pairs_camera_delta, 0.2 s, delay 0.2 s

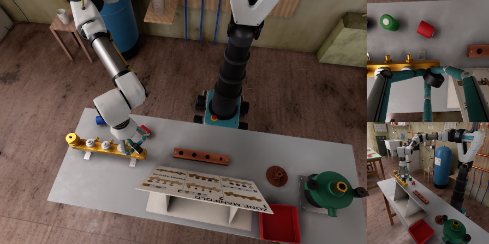R -189 90 883, 2 45 89, 75 58 -31, 14, tips 0 -10 197, 13 7 199, -14 7 199. Base. Camera 947, -2 -45 -89

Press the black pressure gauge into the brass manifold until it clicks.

position x=+2 y=-1 z=+1 rotation rx=+0.2 ry=+3.6 rz=+7.5 grip=+21 thumb thumb_x=+0 thumb_y=+24 thumb_z=-10 index index_x=-40 index_y=-20 index_z=-21 middle middle_x=+38 middle_y=-21 middle_z=-20 | base forward=+0 left=+0 turn_left=+0.0
